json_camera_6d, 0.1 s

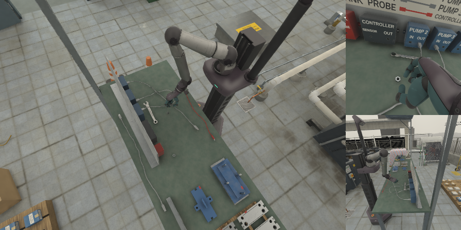R -8 -61 1325, 1 78 63, -98 14 -16, 10, tips 18 29 106, 18 65 108, 7 43 74, -10 40 66, -21 39 60. Base. Camera 1227, 5 -43 -90
{"arm": {"position": [-0.008, -0.061, 1.325], "rotation": [0.214, 0.610, -0.763, -0.977, 0.143, -0.160], "gripper": 0.010, "thumb": [0.018, 0.029, 0.106], "index": [0.018, 0.065, 0.108], "middle": [0.007, 0.043, 0.074], "ring": [-0.010, 0.040, 0.066], "little": [-0.021, 0.039, 0.060]}, "base": [0.000, 0.000, 0.000]}

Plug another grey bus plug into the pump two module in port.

{"arm": {"position": [0.045, -0.021, 1.317], "rotation": [0.404, 0.549, -0.732, -0.908, 0.341, -0.246], "gripper": 0.010, "thumb": [0.018, 0.029, 0.106], "index": [0.018, 0.065, 0.107], "middle": [0.007, 0.043, 0.074], "ring": [-0.010, 0.040, 0.066], "little": [-0.021, 0.039, 0.059]}, "base": [0.000, 0.000, 0.000]}
